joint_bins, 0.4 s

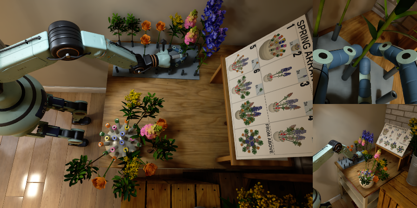R joints -15 54 81 -6 -47 92, 760 240 81, 93 33 -14, 33 -94 -3, 14, tips 0 -13 146, 13 8 147, -14 8 146. Torso joints 204. Base. Camera 589 -324 955, 4 32 -95, 100 1 4

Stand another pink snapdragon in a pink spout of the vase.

128 128 128 128 128 128 0 128 133 125 127 127 127 129 127 128 128 128 128 128
